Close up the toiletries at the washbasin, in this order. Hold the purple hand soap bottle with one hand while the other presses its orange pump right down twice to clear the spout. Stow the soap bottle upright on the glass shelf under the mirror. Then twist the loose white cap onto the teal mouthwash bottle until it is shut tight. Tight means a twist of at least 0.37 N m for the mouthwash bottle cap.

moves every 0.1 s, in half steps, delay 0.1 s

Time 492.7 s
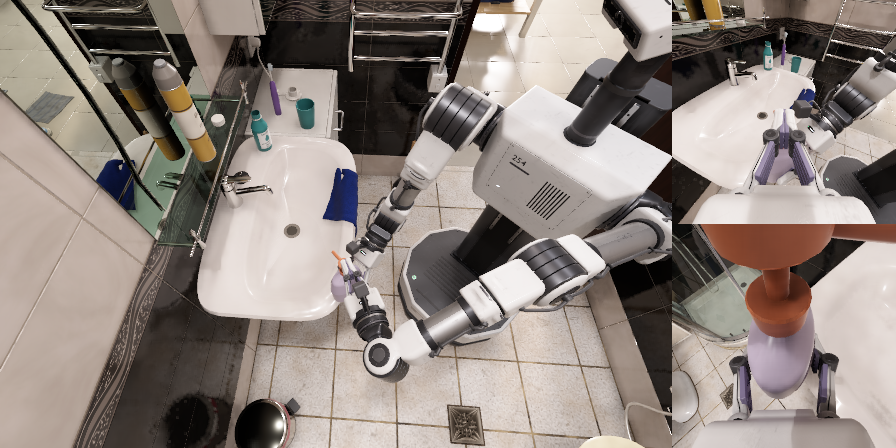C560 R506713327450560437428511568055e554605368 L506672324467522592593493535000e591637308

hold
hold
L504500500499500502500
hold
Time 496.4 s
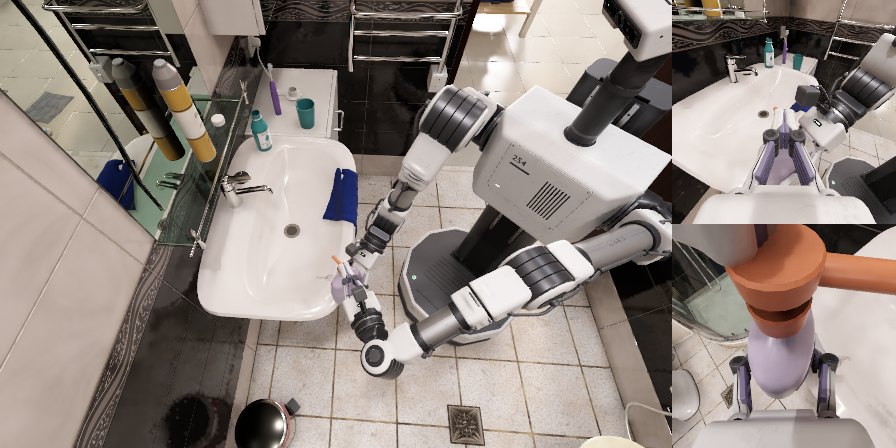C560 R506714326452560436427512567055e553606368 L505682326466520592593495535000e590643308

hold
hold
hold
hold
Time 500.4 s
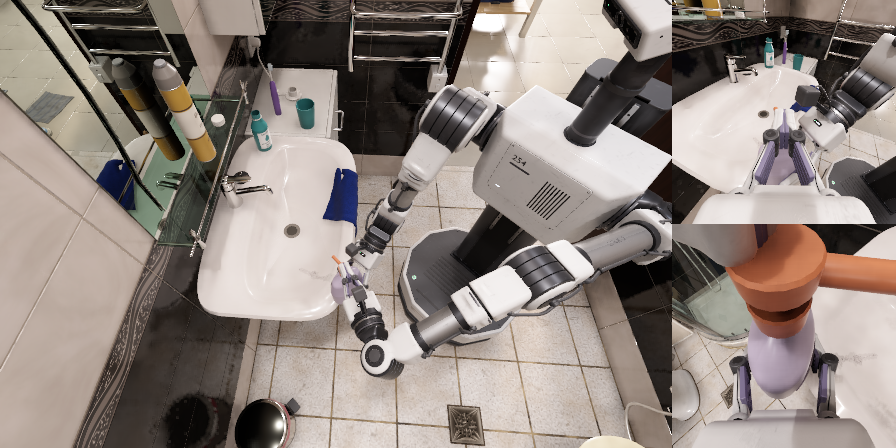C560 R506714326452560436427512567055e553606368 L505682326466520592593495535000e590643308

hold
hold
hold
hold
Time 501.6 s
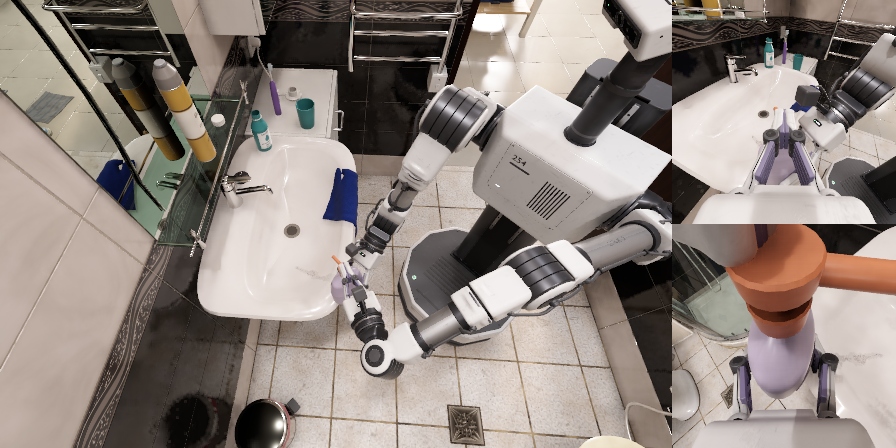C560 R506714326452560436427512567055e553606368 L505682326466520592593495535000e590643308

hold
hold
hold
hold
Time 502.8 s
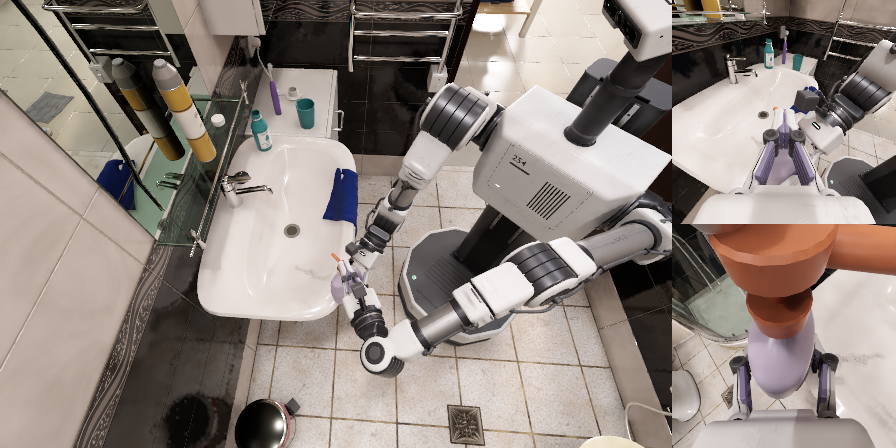C560 R505713326451559436427512567055e553605368 L504679327467521592593495535000e590640309

L502496501
L504516500
L507532497
L507538497
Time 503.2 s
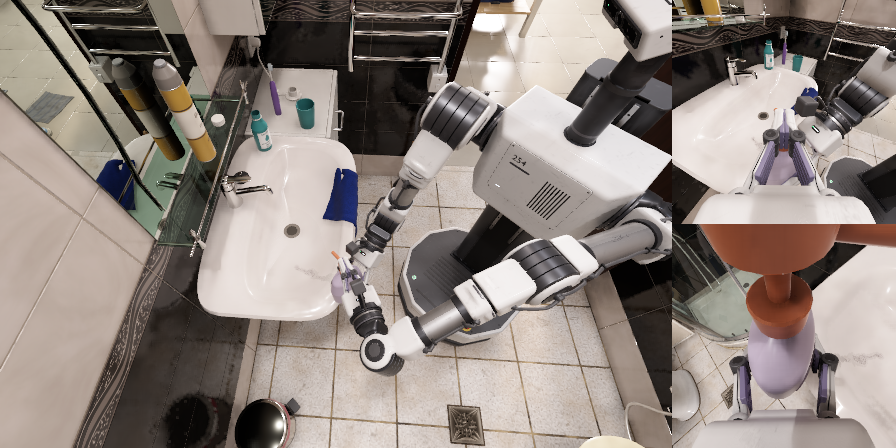C560 R506712327451559436426512567055e553605369 L504677327467522592593495535000e590640309

L507534497
hold
L506514502
hold
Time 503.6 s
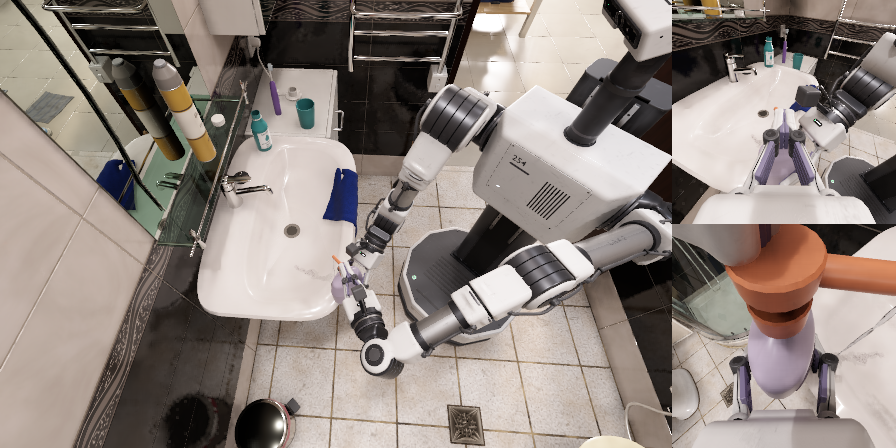C560 R506714327452560436426512567055e553606368 L505682326466521592593495535000e590642308

hold
hold
R501490503
hold
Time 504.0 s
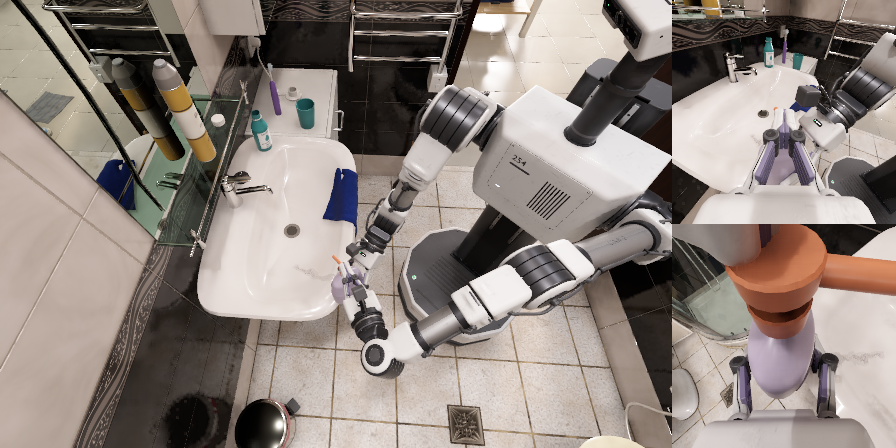C560 R506714327452560436426511567055e553606368 L505682327466520592593495535000e590642308

hold
hold
hold
hold
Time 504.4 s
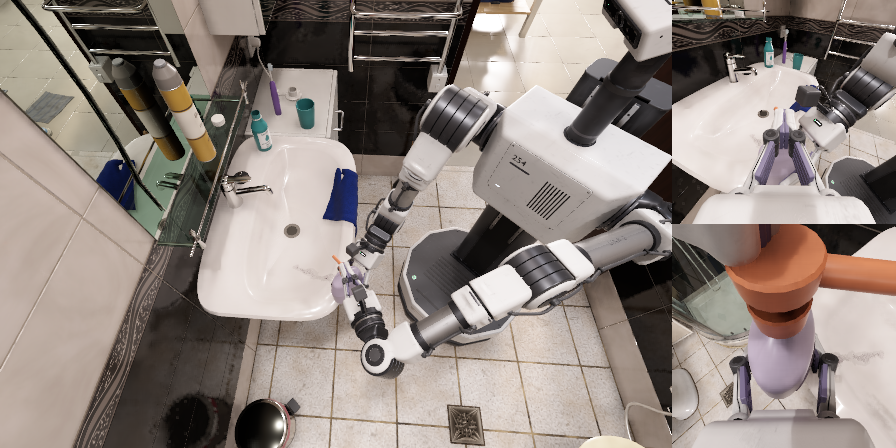C560 R506714327452560436426511567055e553606368 L505682327466520592593495535000e590642308

hold
hold
hold
L504502500
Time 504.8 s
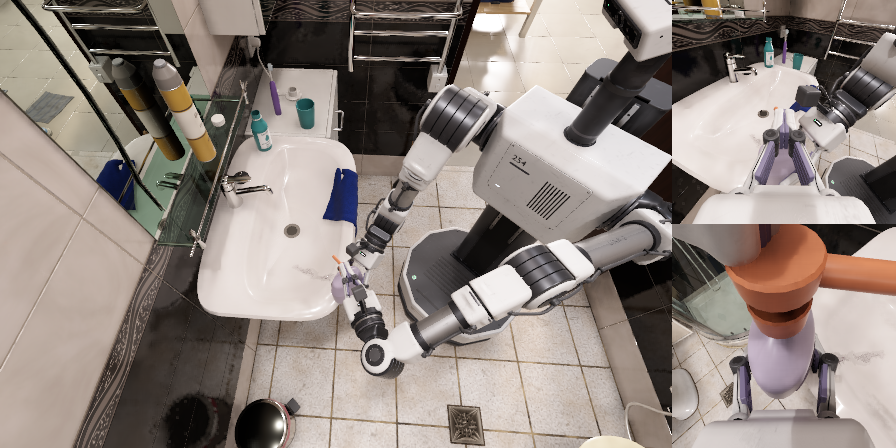C560 R506714327452560436426511567055e553606368 L505682327466520592593495535000e590642308

L504492500
L507476497
R501492503 L508464491
R495492504498504499500 L513454475
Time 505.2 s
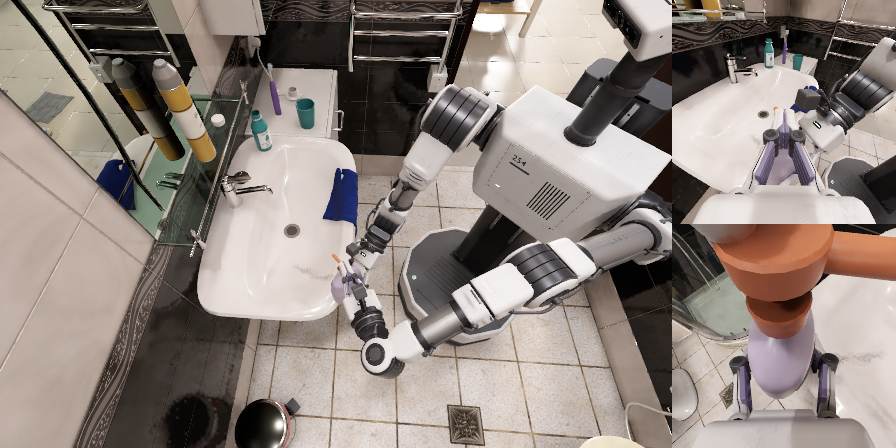C560 R506713327451560436426511567055e553605368 L505680326466521592593495535000e590641308

R487490509502508501500 L517450461
R469480516506520509500 L522458450
R450466523510532514500 L522470446
R436452533513544513500 L521482456
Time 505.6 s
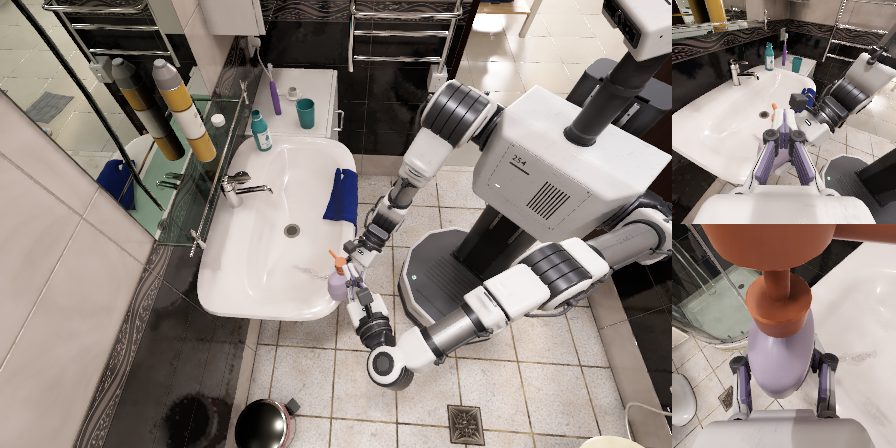C560 R503712327449560438429511569055e554604369 L507672321466522592593495535000e592636305

R436440542512552510500 L515490469
R441430545509554508500 L510498488
R451426545507550504500 L505500496
R457420539502544501500
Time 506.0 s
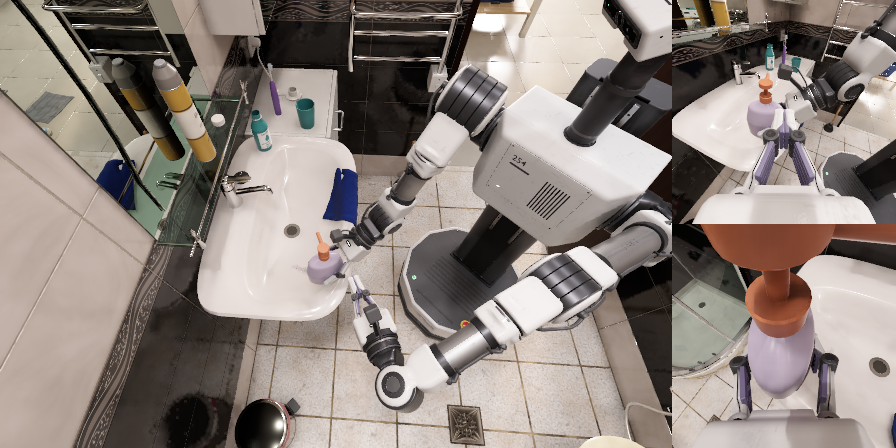C560 R489700335428559464455500589055e559598372 L510668312467522592593495535000e594637301

R458412537500540500500
R455404538497534501500
R449396539497530501500
R443396542497526501500
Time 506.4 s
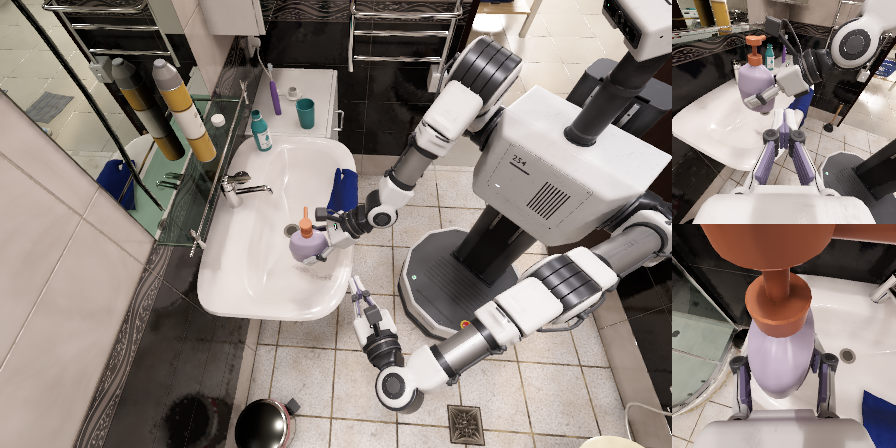C560 R481686341421559483478499598055e562589380 L510668312467522592593495535000e594637301

R438398546500524500500
R432402552502524501500 L503500502
R426406553503522502500
R418412552502522501500
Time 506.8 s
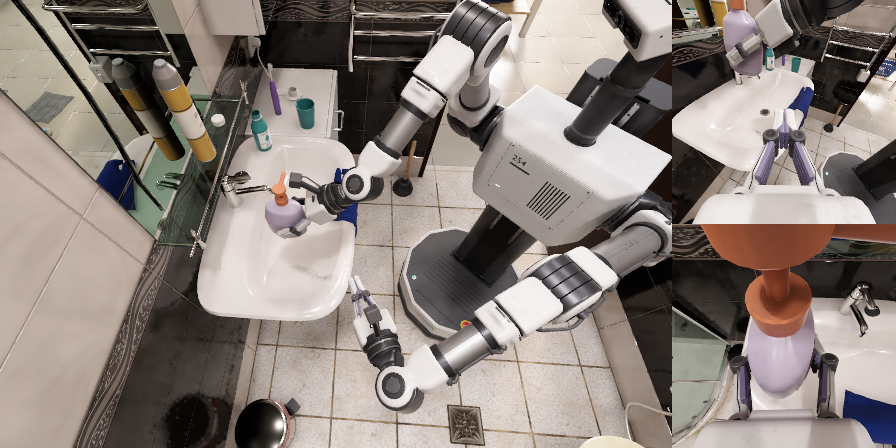C560 R468664351420560497497501600055e557582393 L510668312467522592593495535000e594637301

R411420551502524501500
R401432544502526501500
R393442539502528501500
R386456535501528503500
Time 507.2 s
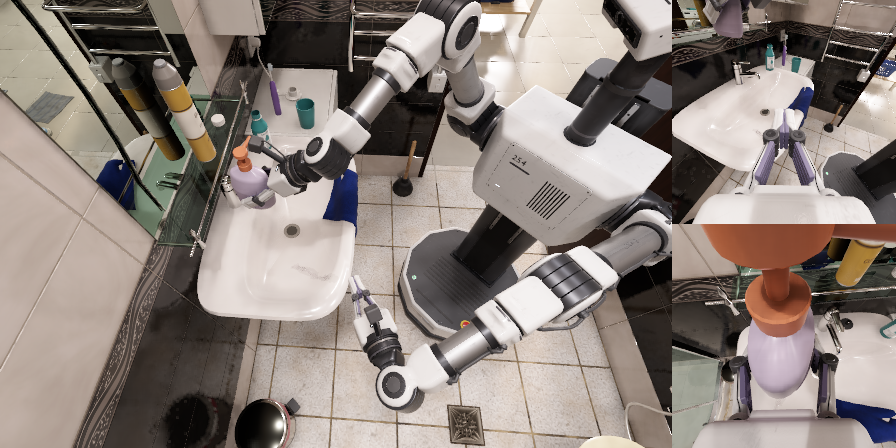C560 R450648360421560510512500599055e547583403 L510668313467522592593495535000e594637301

R383470532500528504500
R383488532500530504500
R388504531501530503500
R408518530501524503500
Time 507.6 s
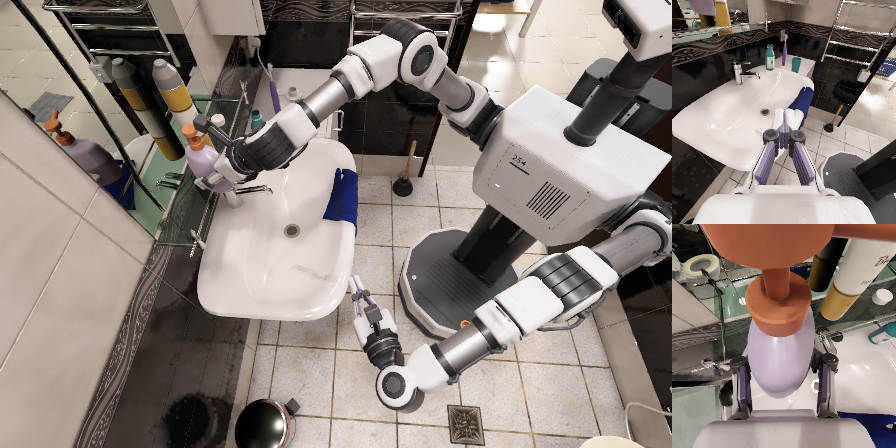C560 R426642367425561525531501595055e530597400 L510668312466522592593495535000e594637301

R431524527501520503500
R457520523501514503500
R477516514501508503500
hold
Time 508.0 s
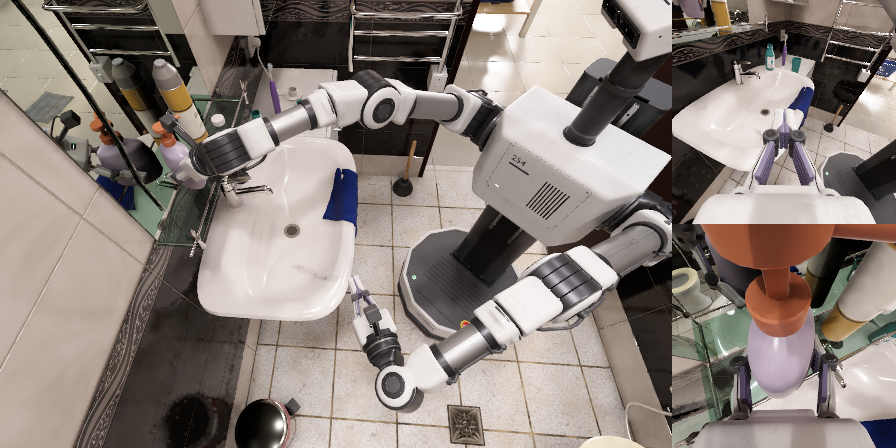C560 R412646372429561535544501590055e517618394 L510668312466522592593495535000e594636301

R502502501
R504498500502500501500
hold
hold
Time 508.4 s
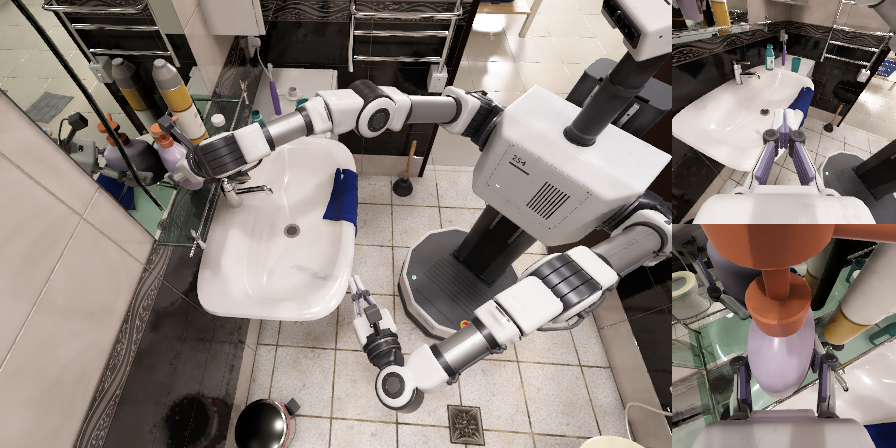C560 R409647373429560537546501589055e516622394 L510668312467522592593495535000e594637301

hold
hold
hold
R509498501 L506500502
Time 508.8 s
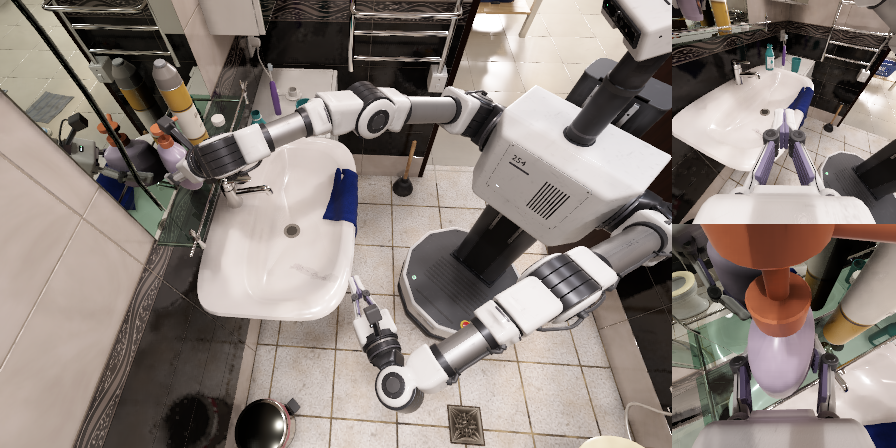C560 R409648373429560537546500589055e516622393 L510668312467522592593495535000e594637301

L508500503
R509496501
hold
hold
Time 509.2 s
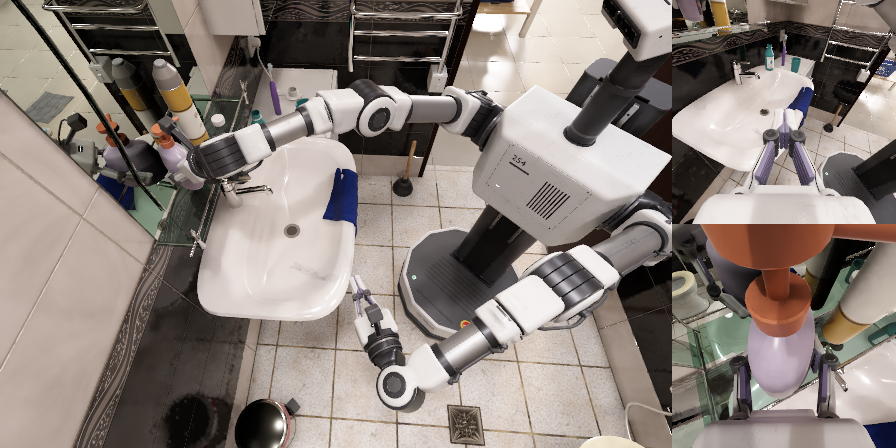C560 R410648373429560537546500589055e516621394 L510668313467522592593495535000e595636301

hold
hold
hold
hold
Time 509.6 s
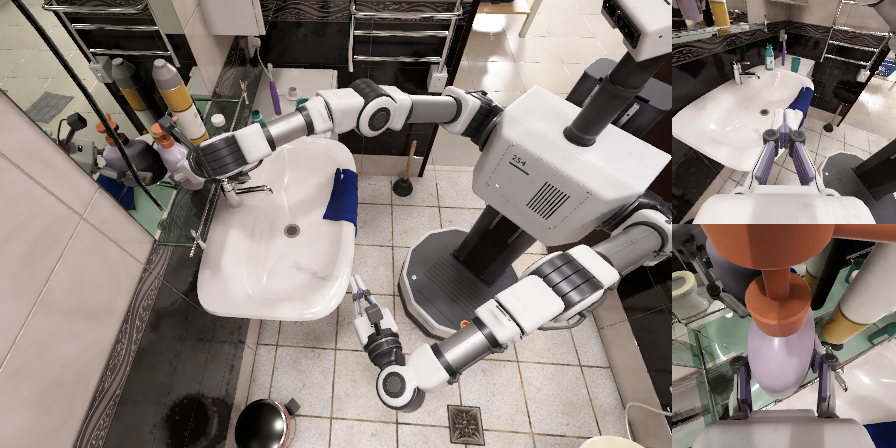C560 R410647373429560537546500589055e516621394 L510668313467522592593495535000e595636301

hold
R504518500
R504538500
R503548502
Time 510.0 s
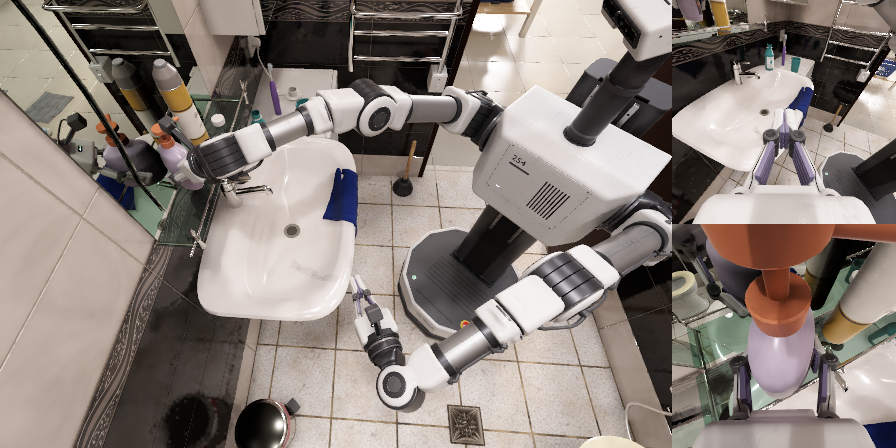C560 R410648373429560537546500589055e516621394 L510668313467522592593495535000e595636301

R503544502
R504534500
R504524500
hold
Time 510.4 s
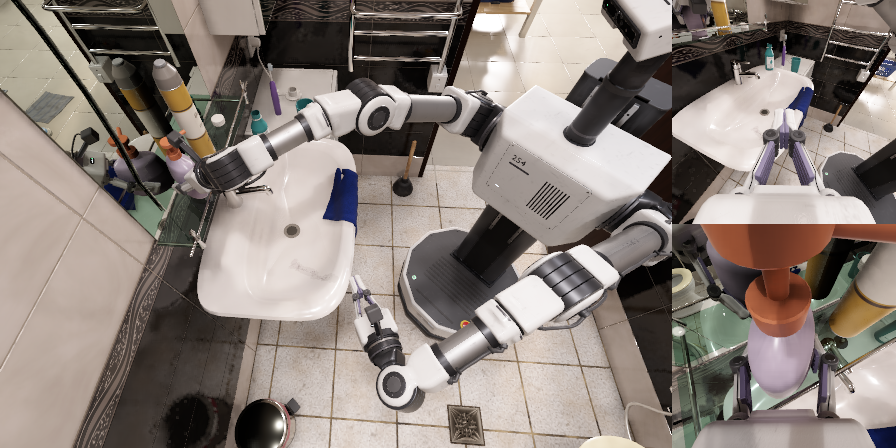C560 R410657373429560537546500589055e516621394 L510668313467522592593495535000e595636301

R506510502
hold
hold
hold
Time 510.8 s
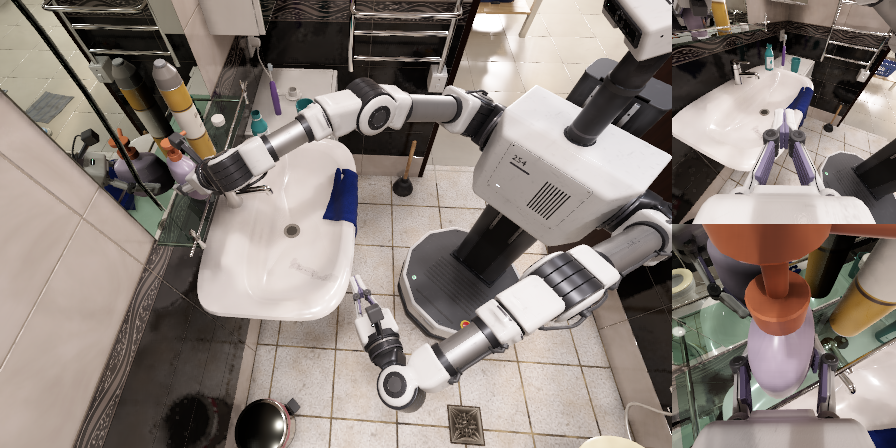C560 R410657373429560537546500589055e516621394 L511668313467522592593495535000e594636301

hold
hold
hold
hold
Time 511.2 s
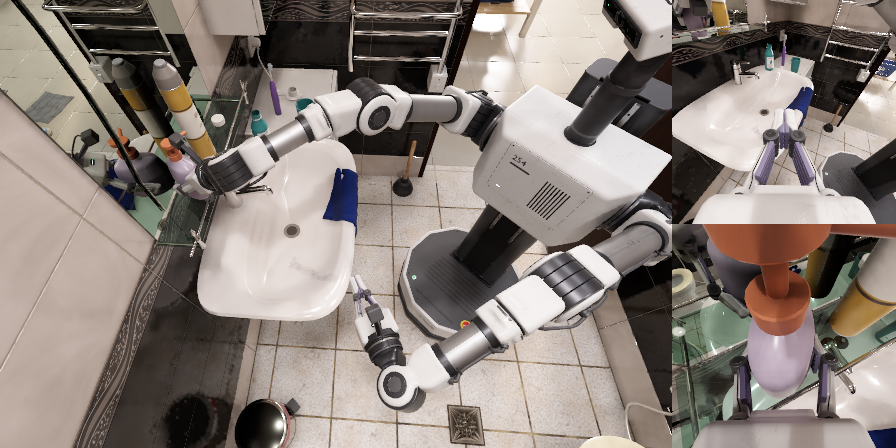C560 R410657373429560537546500589055e516621394 L511668313467522592593495535000e594636301

hold
hold
hold
hold
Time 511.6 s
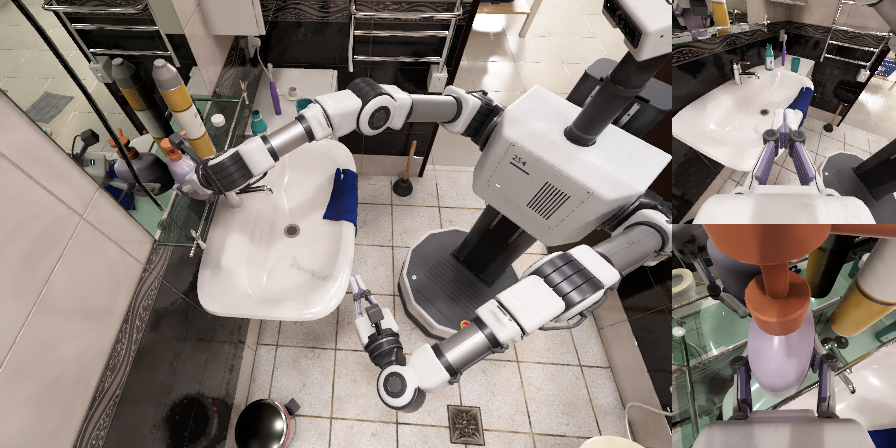C560 R410657373429560537546500589055e516621394 L511668313467522592593495535000e595636301

hold
R502500501500500500500
hold
hold
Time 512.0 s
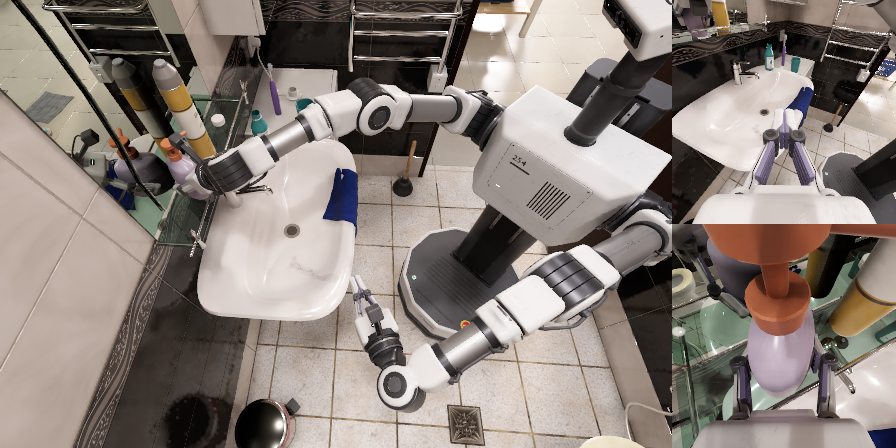C560 R410658373429560537546500589055e516621394 L511668313467522592593495535000e595636301

R504500500
hold
R504498500
hold
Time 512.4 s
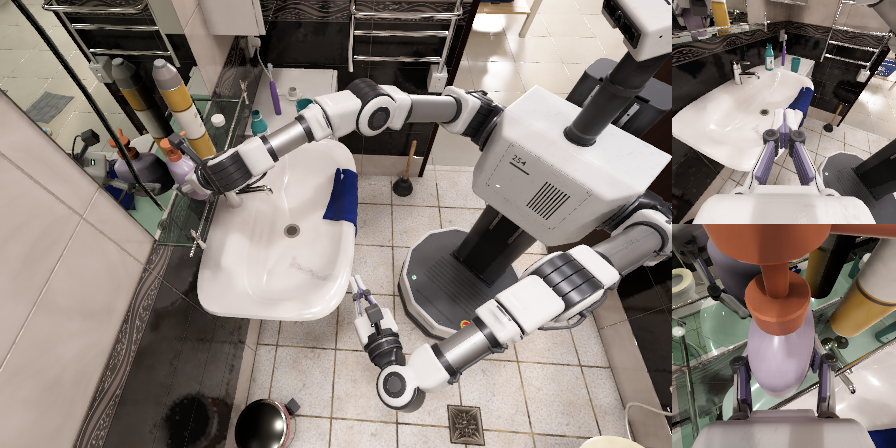C560 R410658373429560537546500589055e516621394 L511668313467522592593495535000e595636301

hold
hold
R503500502500500500523
hold
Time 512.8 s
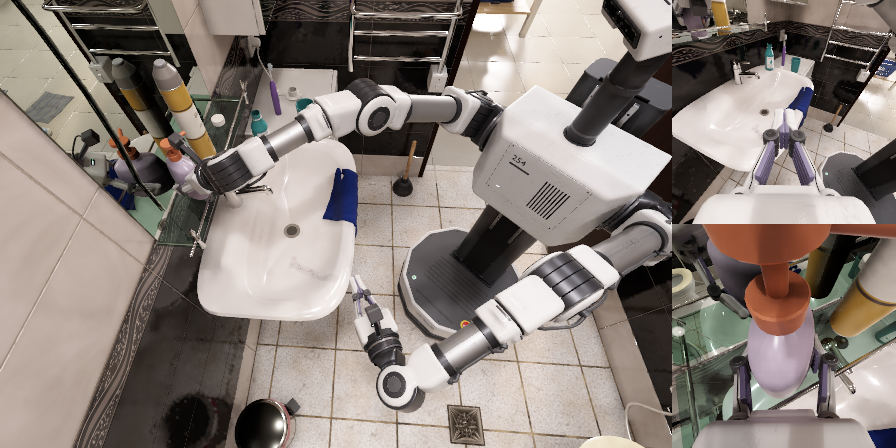C560 R410658373429560537546500589055e516621394 L510668313467522592593495535000e595636301

hold
hold
R504502500
R507506500
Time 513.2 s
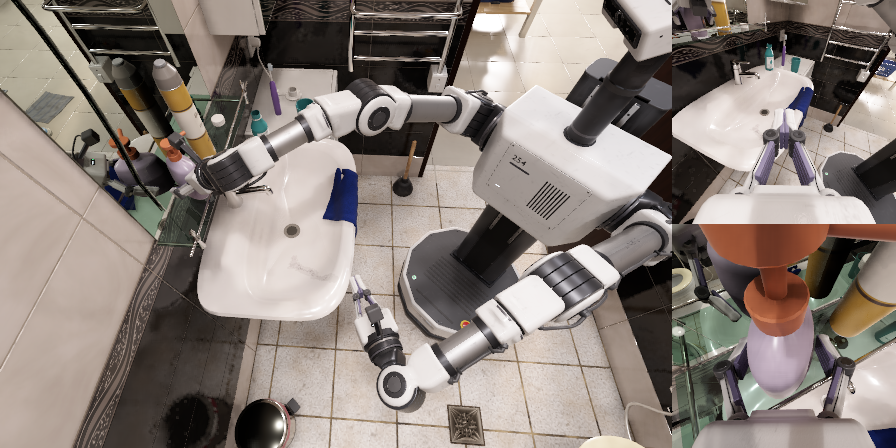C560 R410657373429560537546500589078e516621394 L511668313467522592593495535000e595636301

R512506496498500499500
R523498491
R539486482
R561474475
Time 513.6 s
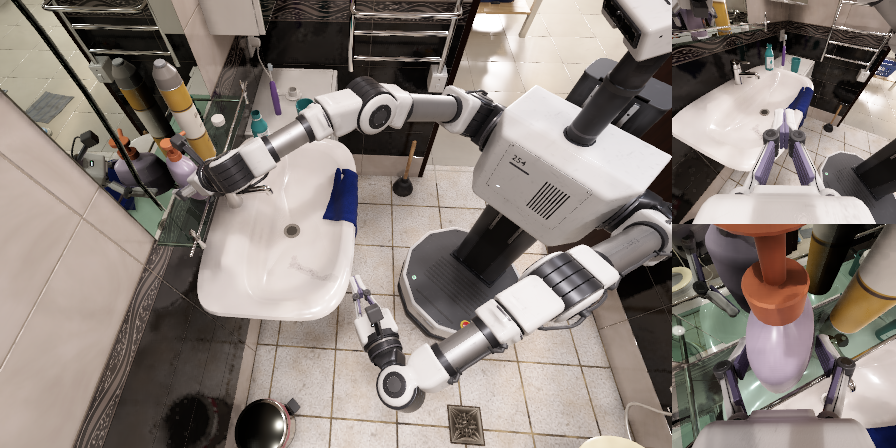C560 R411658372429560537546500589078e517619394 L510668313467522592593495535000e595636301

R577468475500502500500
R592472489504506498500
R600484513508512495500
R601504547514518497500
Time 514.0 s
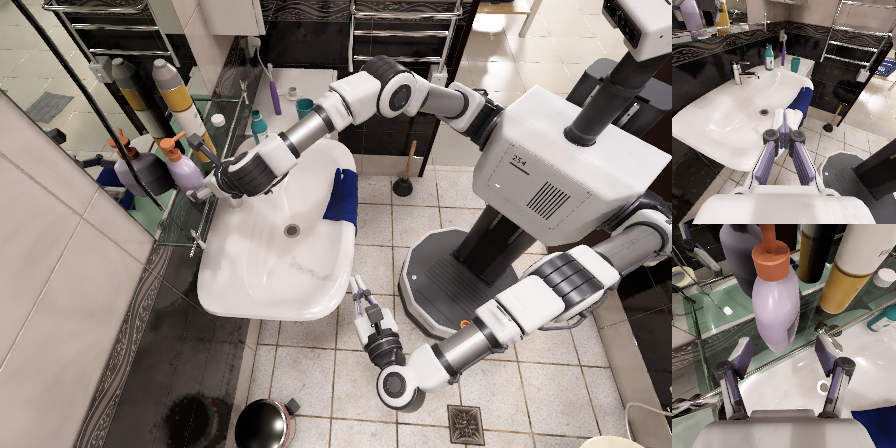C560 R422654368429560537546500589078e525606394 L511668313467522592594495535000e595636301

R591524576517524499500
R575544599522530502500
R557556609523534505503
R536564615520534506500
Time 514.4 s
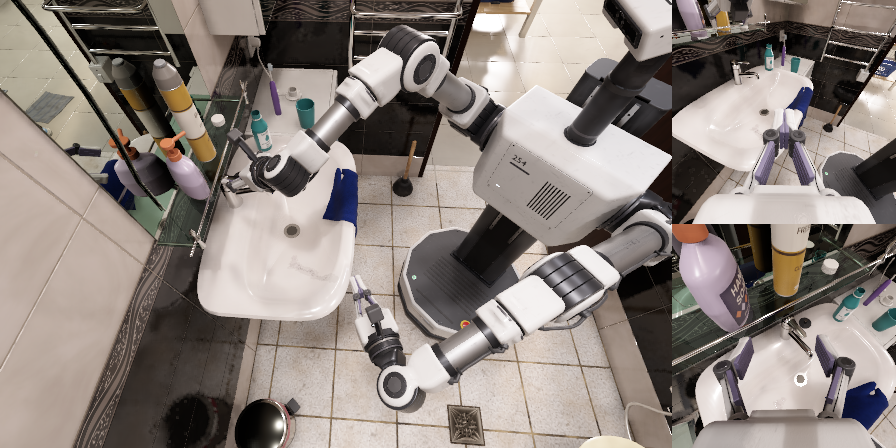C560 R442656381435555553559491581078e533596398 L511668313467522592594495535000e594636301

R525570618515534502500
R516572621509532496500
R511574621503530492500
R506576617496526488500
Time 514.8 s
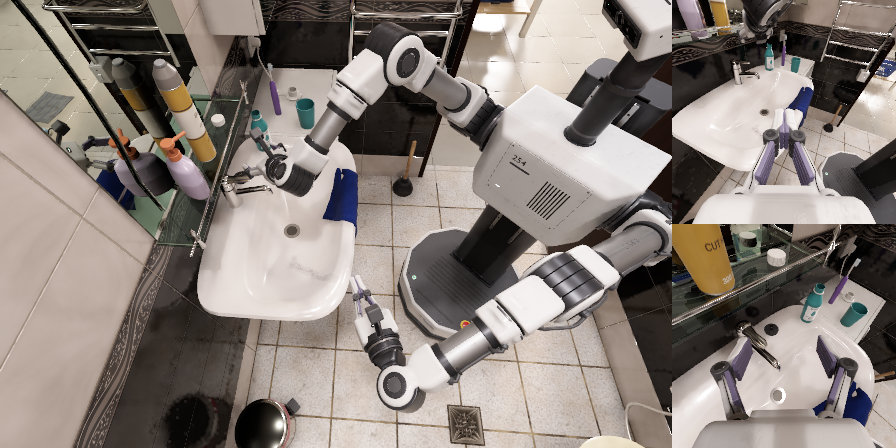C560 R447669403448547571574485565081e526599406 L511668313467522592593495535000e595636301

R503582615489522488503
R496586611488518493500
R489590607491514499500
R483594603496510510500
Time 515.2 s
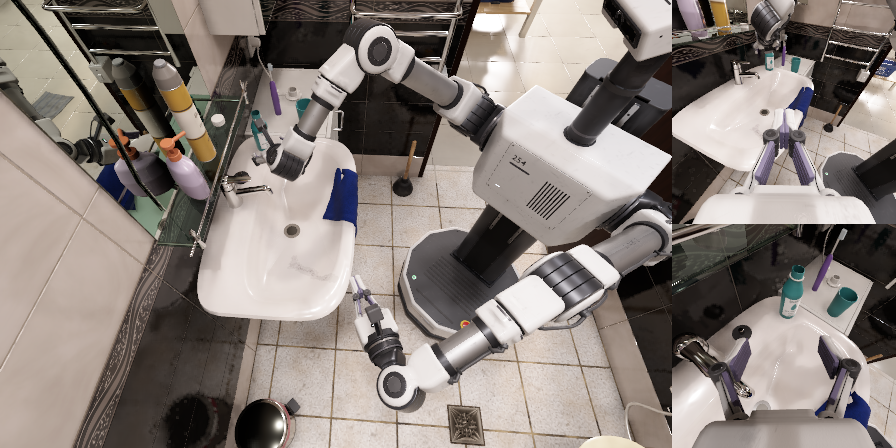C560 R447684425462555574582483555084e516605423 L511668313467522592593495535000e595636301

R477592597500504519500
R476586587504500524500
R480574573507496526500
R487554551505496522500
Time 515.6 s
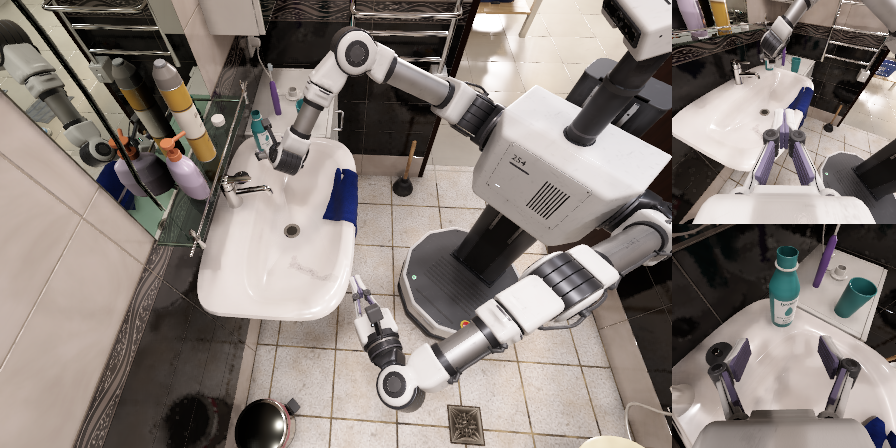C560 R443702444460552575585491552084e507617437 L510668313467522592593495535000e595636301

R492534531504496517500
R498516515
hold
hold
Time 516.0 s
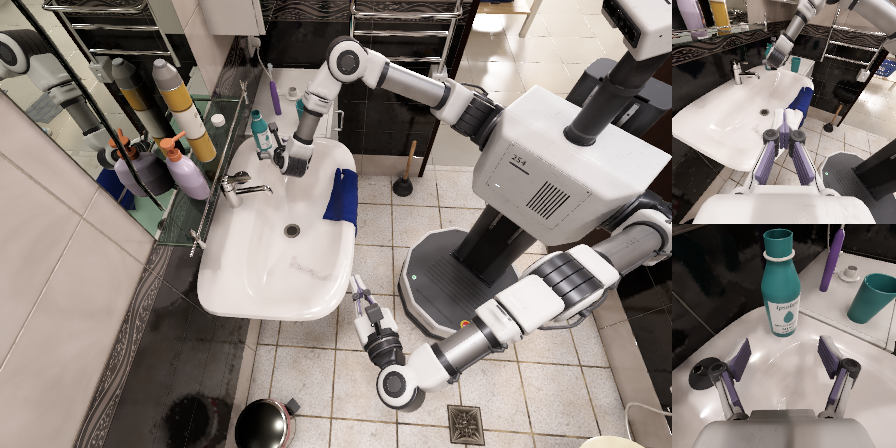C560 R440710451453545576585499553084e504624441 L510668313467522592593495535000e595636301

hold
hold
hold
R500500500
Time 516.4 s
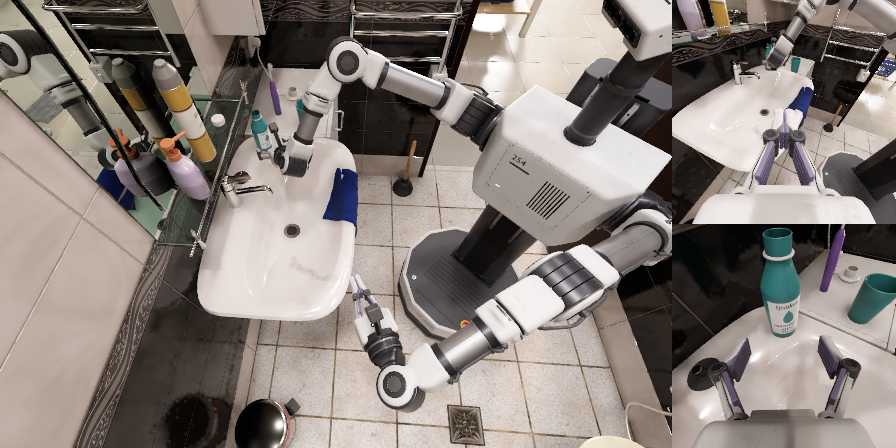C560 R440710451452544576585499553084e504625442 L510668313467522592593495535000e594636301

hold
hold
hold
R491498514499500502500
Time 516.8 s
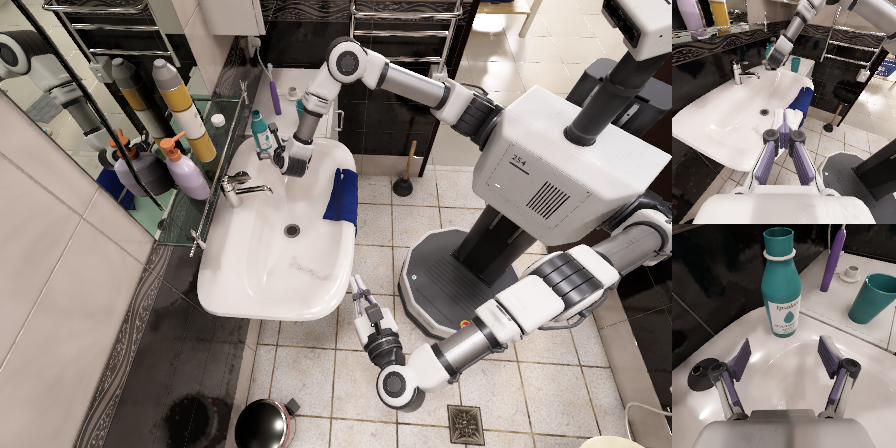C560 R440710451452544576585499553084e504625441 L510668313467522592593495535000e594636301

R481496530
R468496551
R462498561501498503500
R462498564
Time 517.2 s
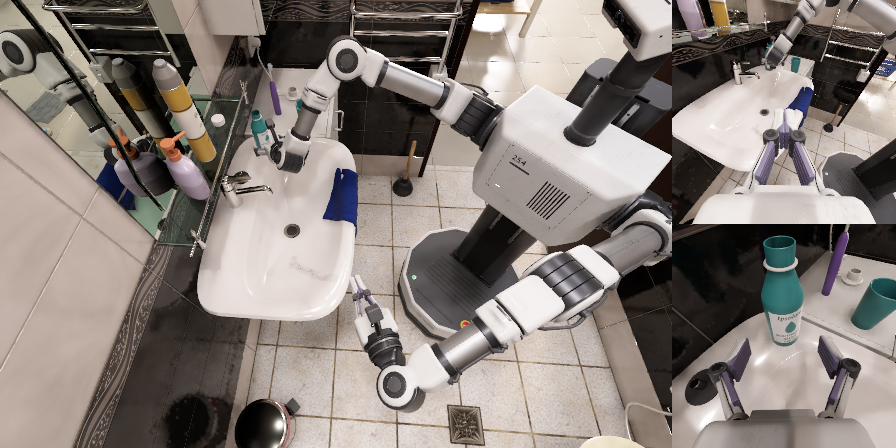C560 R436709456452545576585500553084e504626446 L511668313467522592593495535000e595636301

R465498559
R472498548
R479498537
R490500520
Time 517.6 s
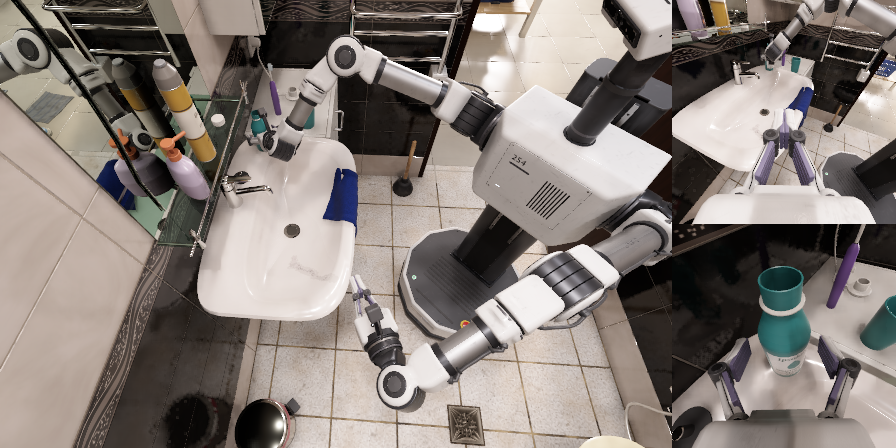C560 R429709468451544575584501554084e504630455 L511668313467522592593495535000e595636301

hold
hold
R504500500500500500460
R504500500500500500460
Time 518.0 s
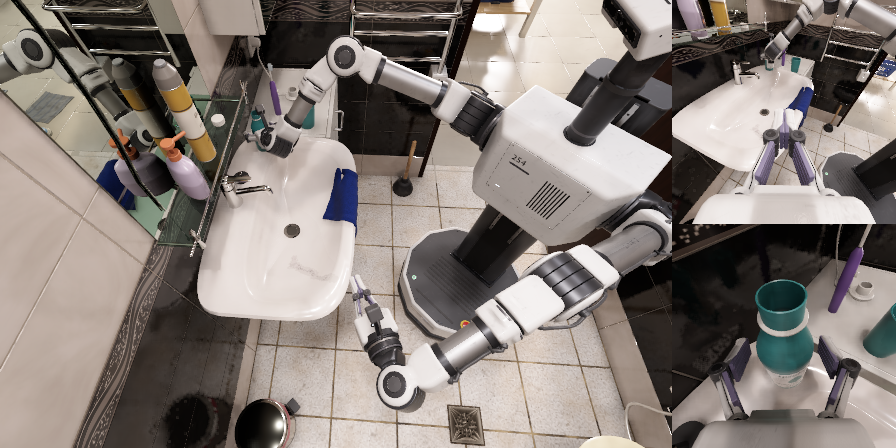C560 R427709470451544575584501554084e504631456 L510668313467522592593495535000e595636301

R504500500500500500460
R503498499500500500460
R502500501500500500490
R502500501500500500490
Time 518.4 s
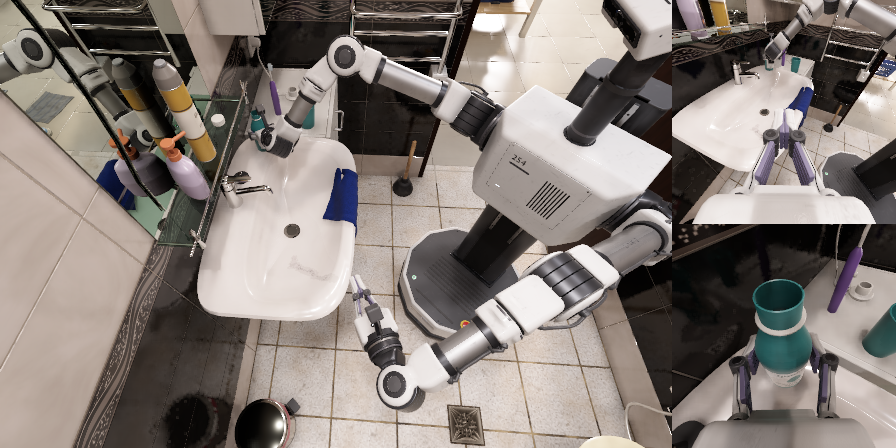C560 R427709470451544575584501554056e504631456 L511668313467522592593495535000e594636301

R503500499500500500490
hold
hold
hold
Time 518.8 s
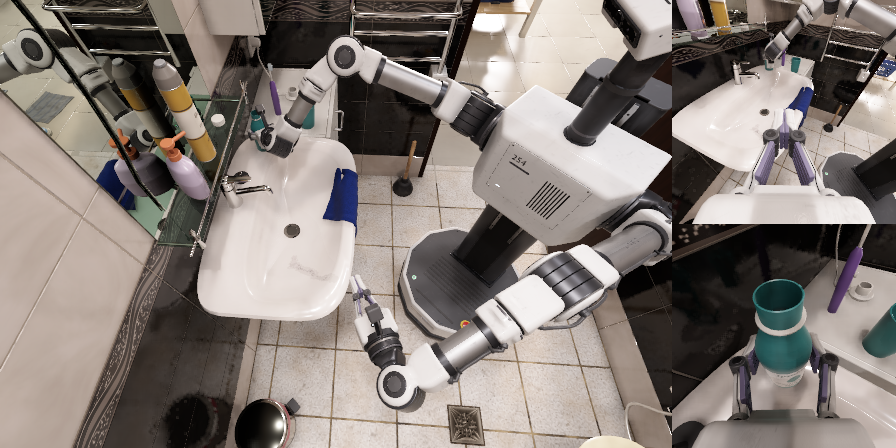C560 R427709470451544576584500554056e504631456 L511668313467522592593495535000e595636301

hold
R506496502
R512490500
R524484499
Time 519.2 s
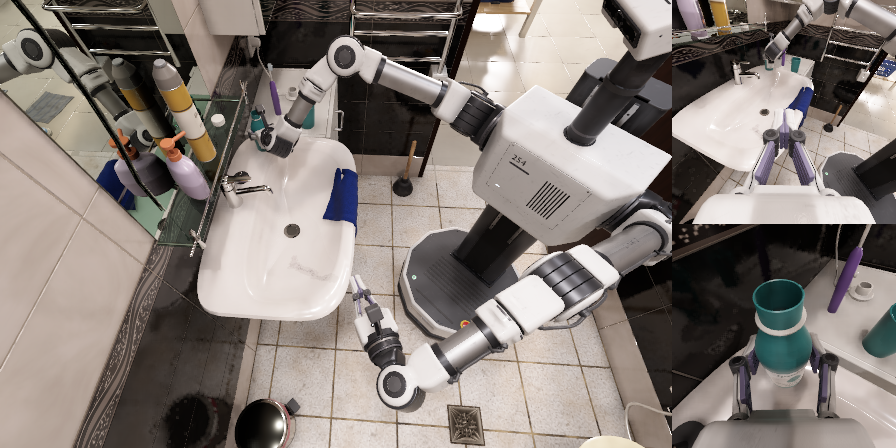C560 R427709470451544576584501554056e504631457 L511668313467522592593495535000e595636301

R539478494500496500500
R554474478501486498500
R563470457502474497500
R563466426503458499500
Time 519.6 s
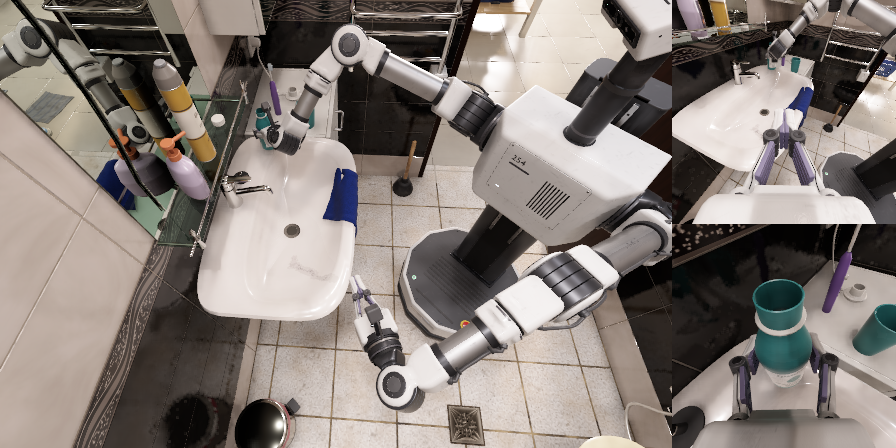C560 R434705468449545573582500558056e508629465 L510668313467522592593495535000e595636301

R560462401502444501500
R556464384499436502500
R554468376498432503500
R554476373498430503500
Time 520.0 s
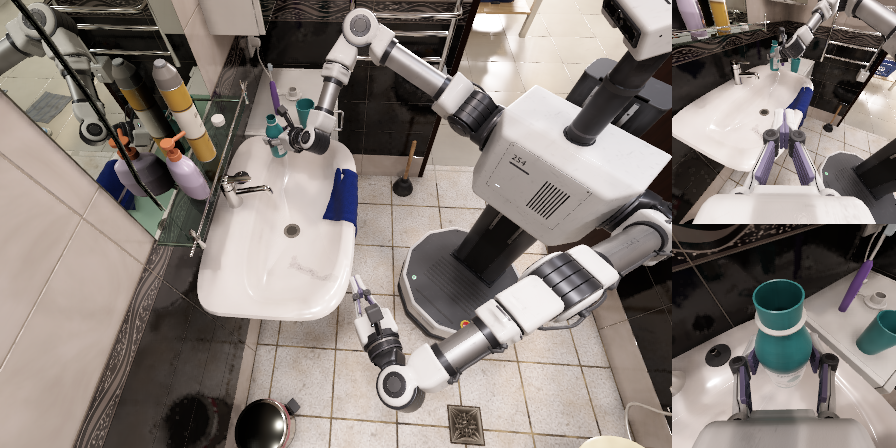C560 R444699454430545556562499578056e514629479 L511668313467522592594495535000e594636301

R554486369498428503500
R554496366499426502500
R556502363500422500500
R556508363500422500500
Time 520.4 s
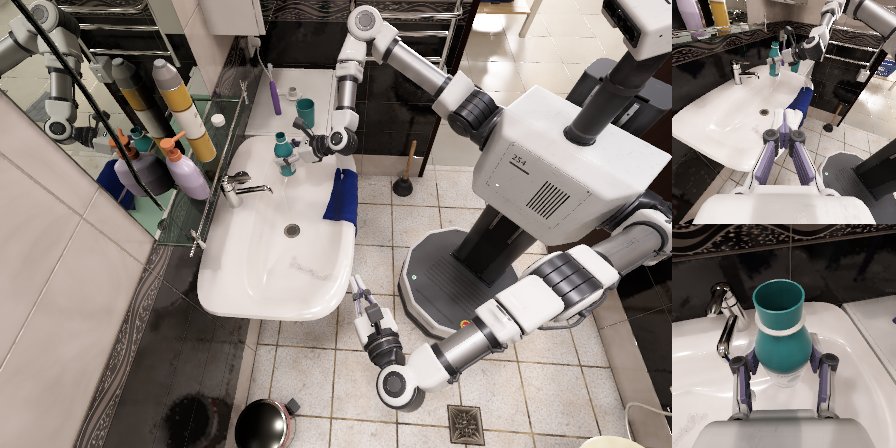C560 R454695429412544519521501598056e517630484 L511668313467522592593495535000e594636301

R555512364499422502500
R555514364501422503500
R556514363498420503500
R557512364498420503500
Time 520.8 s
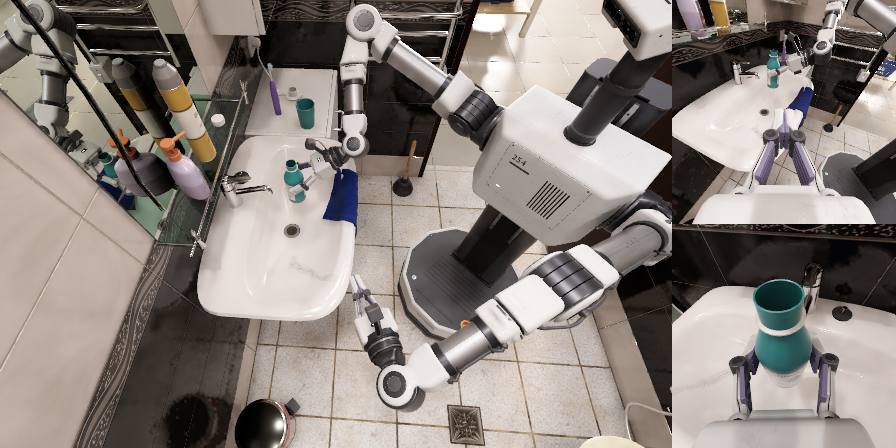C560 R466697399415543469465501594056e515626479 L510668313467522592593495535000e594636301

R559510365499422502500
R557508368500424500500
R555504372501428498500
R551500378503432499500 L504504498
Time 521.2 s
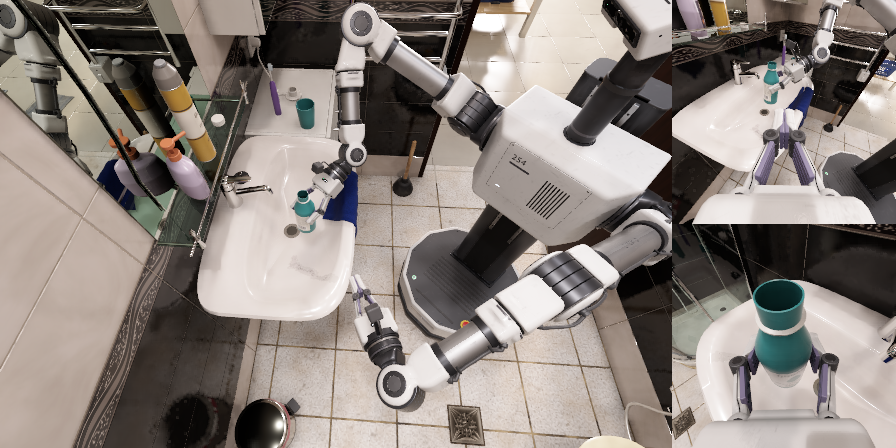C560 R475699376436541435428501570056e512616461 L510668313467522592593495535000e594636301

R549492382503436499500 L502510497500498500518
R547486381502438501500 L496532491499496502500
R545478380501438503500 L492556483497492501540
R546472375499434502500 L486588477496488502540
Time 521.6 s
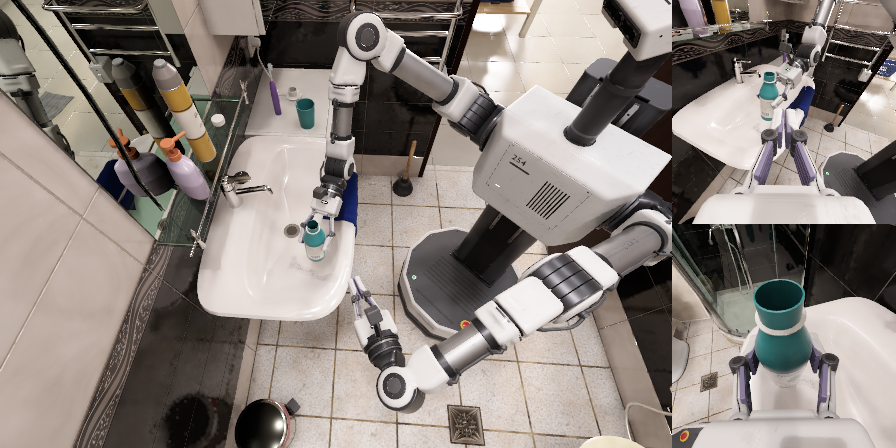C560 R483698353470542414406501533056e513607434 L510669312466522591593495536001e594637300

R548470379499434502500 L487608473496482502540
R550472390500434500500 L488616478493478503534
R550474409503440499500 L491608485493478503500
R541482438503454499500 L495580492493482503500
